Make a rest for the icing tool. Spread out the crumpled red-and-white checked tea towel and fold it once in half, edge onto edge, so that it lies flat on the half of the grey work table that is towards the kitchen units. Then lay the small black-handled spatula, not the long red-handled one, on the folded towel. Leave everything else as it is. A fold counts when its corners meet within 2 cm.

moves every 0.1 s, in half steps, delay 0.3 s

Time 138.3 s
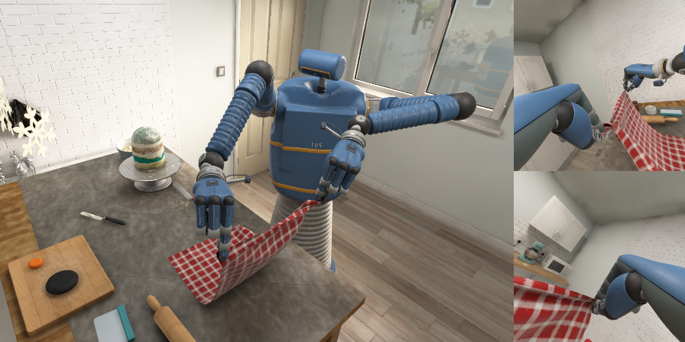C530 R485656404509570429508429430000t527562699i531586701m511572601r481569590e505576563 L560655472463586466516542589000t515433697i532420700m511428602r481431590e697593553

R555620443 L559618445507486490500e483556475
R553618444498502501500 L557618446507486490500e481558475
R550616447 L555614447506488488500e478560474
R545608450 L551610451504490489500e480556477
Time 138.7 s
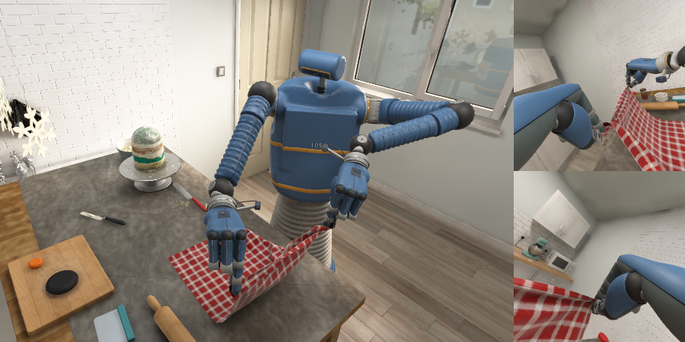C530 R494675395509571430508430430000t527562699i531586701m511572601r481569590e509592554 L569674462470589466512538592000t515433697i532420700m511428602r481431590e697601549

R541600456 L547602456504492492500e481558479
R536590465497502500500 L540590464502494493500e484554482
R529578472 L536580472e488556484
R523564480 L530564480
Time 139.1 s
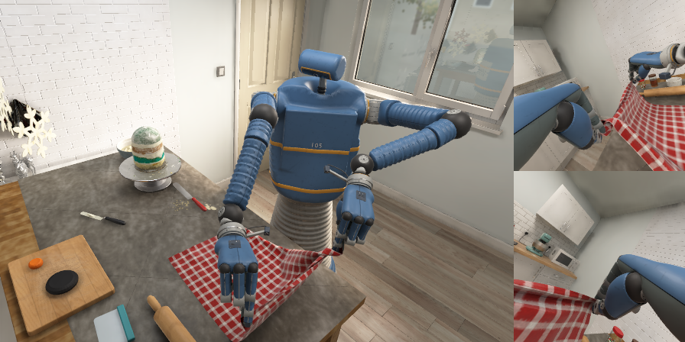C530 R502694385508572431509430429000t527562699i531586701m511572601r481569590e511612548 L577693453477592467507535593000t515433697i532420700m511428602r481431590e695609546

R516550488 L526554485
R511536494 L520540490
R506524498 L516528495
R504514502
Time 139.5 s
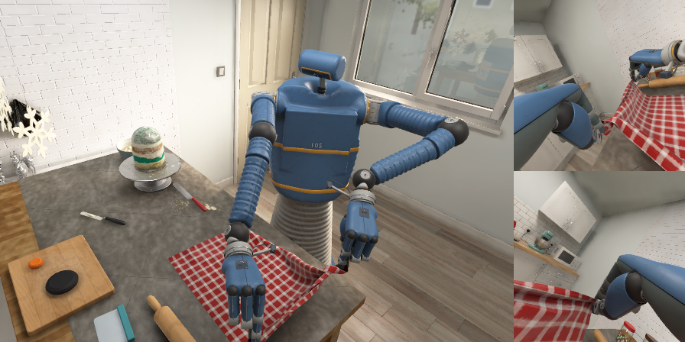C530 R507706380508571431509430429000t527562699i531586701m511572601r481569590e510630545 L582705448480592468506534594000t515433697i532420700m511428602r481431590e694617544

hold
L506504505
hold
hold
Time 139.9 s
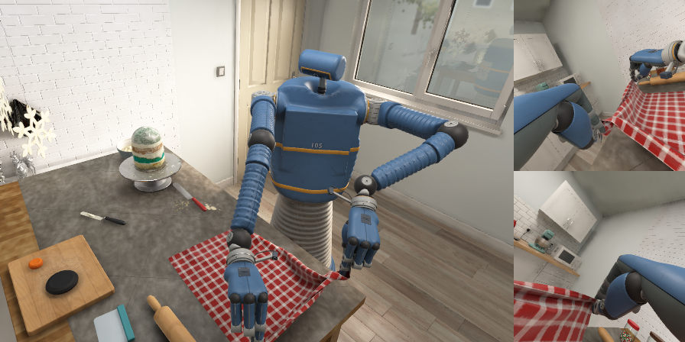C530 R508710378508571430508429430000t527562700i531586701m511572601r481569590e510638545 L584709446480592467506534594000t515433697i532420700m511428602r481431590e695620544

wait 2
R499488511502500499500 L504502505503502500500
R501474514504500499500 L505502506505502504500
R506450521507498500500 L505504506507504510500
R511428527511496501500 L506504508510506513500
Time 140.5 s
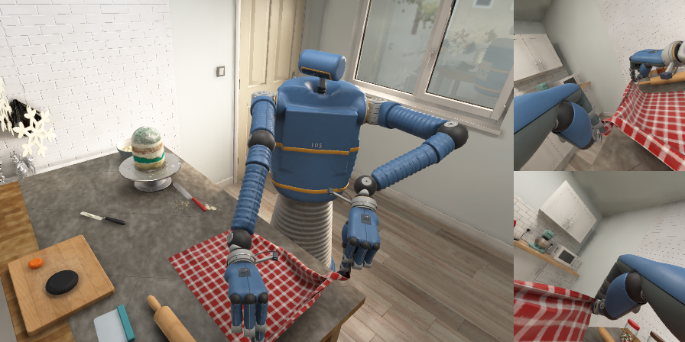C530 R508710378508571430508429430000t527562700i531586701m511572601r481569590e510638545 L584709446480592467506535594000t515433697i532420700m511428602r481431590e695620544

R518400534517494502500 L507506510512510519500
R522378539520494503500 L507506510515512523500
R526366543524494502500 L506508508516512528500
R528362546524492502500 L506508508518512529500e529532508
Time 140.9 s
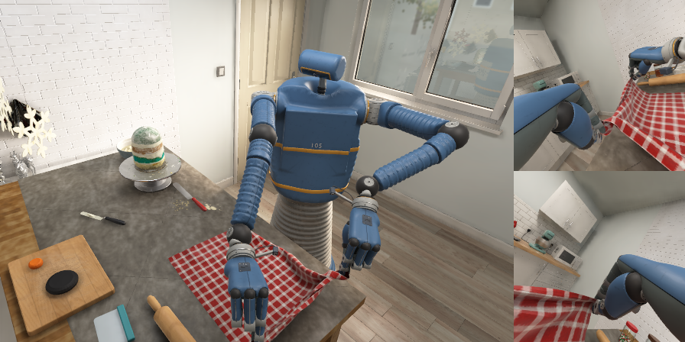C530 R509705380508572431509431428000t527562700i531586701m511572601r481569590e512629545 L583710446476592470506532595000t515433697i532420700m511428602r481431590e696621544

R531364550524492502500 L505508506518512529500e526532508
R533366553522494503500 L503508508516512531500e523530507
R539370561521496501500 L502508509516512531500e512522503
R546374566517500499500 L502508509515510529500e506516501
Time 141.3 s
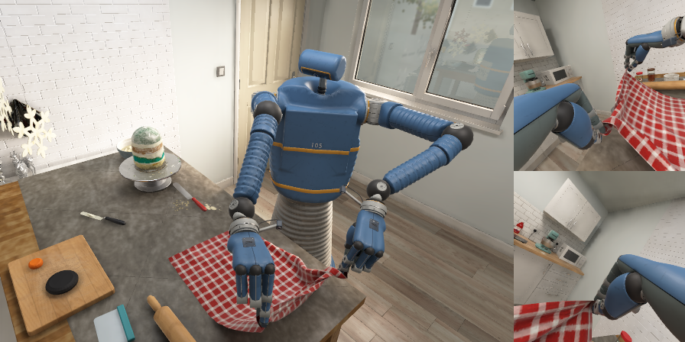C530 R512685385509579439512438422000t527562700i530586701m511572601r481569590e514606549 L583711448462590480508525597000t515434697i532420699m511428602r481431590e703623547

R556382573514504499500 L503508508515510529500
R564390580512506499500 L503510508516510531500
R569394583510508500500 L500510510516510531500
R570398585508510501500 L500510507516510531500
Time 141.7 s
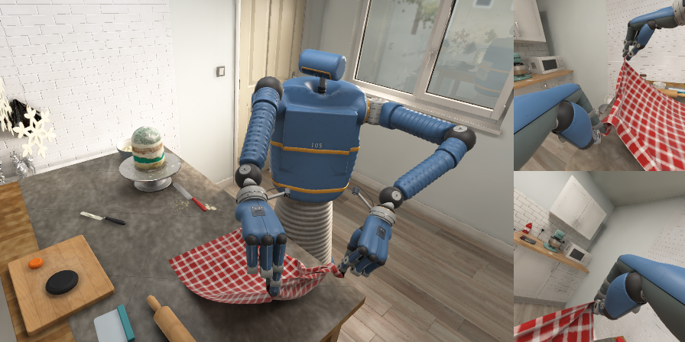C530 R517665393509585448515447416000t527562700i530586701m511572601r481569590e515586557 L582712449447584492511517598000t515434697i532420699m511428602r481431590e707626549

R570400585508510501500 L499508506515510529500
R570404588507510500500e593446565 L502506503515508526500e405430472
R572414591509510498500e594454567 L502506506513508523500
R576424593509510498500e598464568 L499504508513506517500e427476478
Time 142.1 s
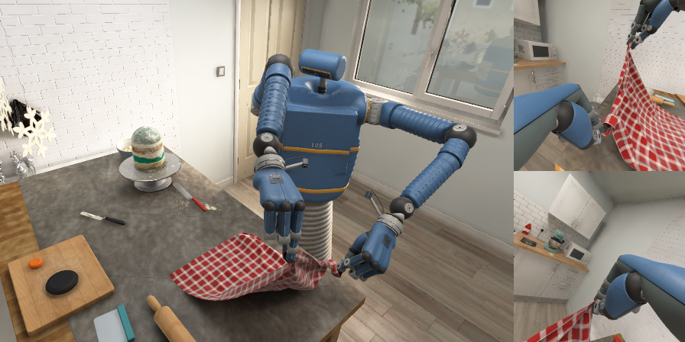C530 R527647404506587452510452413000t527562699i530586701m511572601r481569590e524568569 L581714451433574503515510598000t515434697i532421699m511428602r481431590e706623548

R583438598510510500500e616478569 L494508512510506513500e443496481
R586448598510510500500e618488568 L494508512509504511500e454506483
R575462588510510500500e595492558 L494506512506502508500
R562470574510508500500e563494542 L495504509505502506500
